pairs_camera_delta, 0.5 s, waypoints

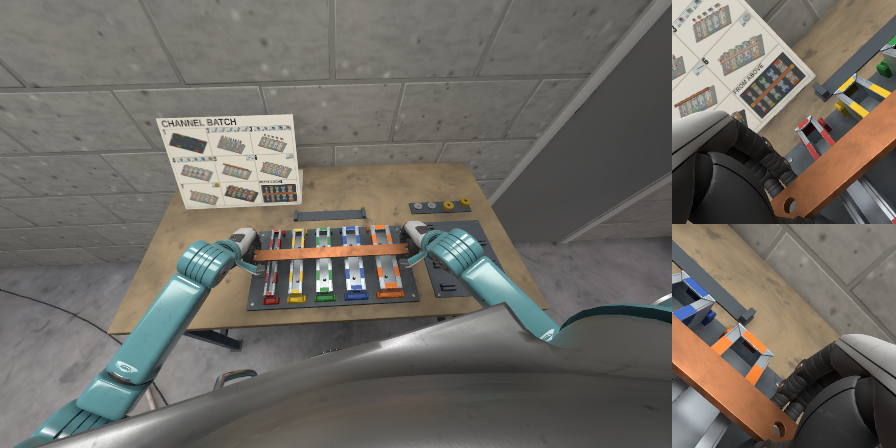R 200 68 636, 0 53 85, -5 -85 53, 26, tips 15 26 124, 21 67 125, 5 67 125. L -224 86 623, -1 53 85, 5 85 -53, 26, tips 15 -25 124, 21 -66 126, 4 -67 125. Base. Head -15 55. Camera 639, 0 -57 -82

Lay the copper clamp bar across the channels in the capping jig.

R: position x=+0 y=+7 z=+8 rotation rx=+0.1 ry=+0.0 rz=+0.0 grip=-15 thumb thumb_x=+3 thumb_y=+26 thumb_z=-8 index index_x=-1 index_y=-17 index_z=-5 middle middle_x=+0 middle_y=-9 middle_z=-3 | L: position x=+0 y=+7 z=+9 grip=-15 thumb thumb_x=+2 thumb_y=-25 thumb_z=-8 index index_x=+0 index_y=+18 index_z=-6 middle middle_x=+0 middle_y=+7 middle_z=-3 | base forward=+0 left=+0 turn_left=+0.0
